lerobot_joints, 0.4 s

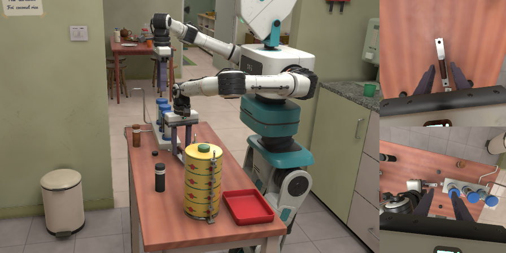R joints 112 17 -88 73 108 -104 58, 500 -78 296, 0 0 -100, 0 -100 0, 50. L joints 97 15 -109 93 96 -73 -7, 441 30 49, 0 0 -100, 99 13 0, 45. Torso joints 391. Base. Camera 800 1360 682, -27 -90 -36, -96 27 3
{"right_j1.pos": 111.7, "right_j2.pos": 17.3, "right_j3.pos": -88.3, "right_j4.pos": 73.0, "right_j5.pos": 107.8, "right_j6.pos": -103.6, "right_j7.pos": 58.0, "right_grip.pos": 39, "left_j1.pos": 96.7, "left_j2.pos": 15.2, "left_j3.pos": -108.9, "left_j4.pos": 93.3, "left_j5.pos": 95.9, "left_j6.pos": -72.6, "left_j7.pos": -6.7, "left_grip.pos": 35, "t1.pos": 391.3, "forward.pos": 0.0, "left.pos": 0.0, "turn_left.pos": 0.0}

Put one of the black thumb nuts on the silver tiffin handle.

{"right_j1.pos": 111.7, "right_j2.pos": 17.3, "right_j3.pos": -88.3, "right_j4.pos": 73.0, "right_j5.pos": 107.8, "right_j6.pos": -103.6, "right_j7.pos": 58.0, "right_grip.pos": 39, "left_j1.pos": 96.8, "left_j2.pos": 15.2, "left_j3.pos": -108.9, "left_j4.pos": 93.2, "left_j5.pos": 96.0, "left_j6.pos": -72.6, "left_j7.pos": -6.8, "left_grip.pos": 11, "t1.pos": 391.3, "forward.pos": 0.0, "left.pos": 0.0, "turn_left.pos": 0.0}
